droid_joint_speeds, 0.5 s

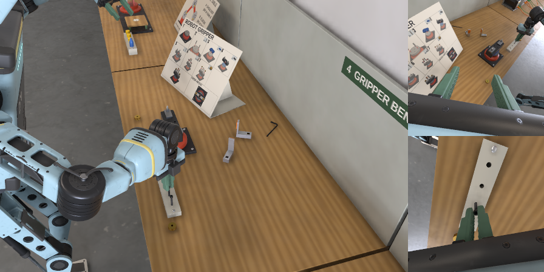R joints 80 47 -79 95 -107 84 -72, 483 -272 66, 0 0 -100, 87 50 0, 8. L joints 59 83 -28 100 -54 67 -45, 466 393 370, 44 -69 -57, -84 -54 0, 60. Torso joints 490. Base. Camera 345 -1103 938, 23 75 -63, 96 -29 1

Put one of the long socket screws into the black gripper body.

[0.13, 0.04, 0.07, 0.09, 0.12, 0.17, 0.02, 1.00, 0.00, 0.00, 0.00, 0.00, 0.00, 0.00, 0.00, 0.46, 0.000, 0.000, 0.000, 0.000]
